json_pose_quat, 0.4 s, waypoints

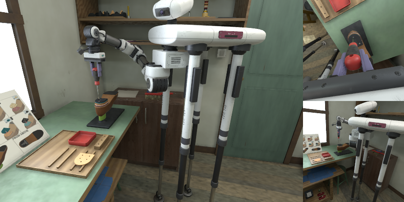R 561 -142 324, -2 -2 -100, 76 -65 0, 31. Base. Camera 567 874 521, -30 -89 -35, -95 31 2
{"arm": {"position": [0.561, -0.142, 0.324], "rotation": [0.004, 0.907, 0.421, -0.012], "gripper": 0.031}, "base": [0.000, 0.000, 0.000]}

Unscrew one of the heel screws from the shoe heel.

{"arm": {"position": [0.566, -0.143, 0.321], "rotation": [0.006, 0.601, 0.799, -0.005], "gripper": 0.022}}
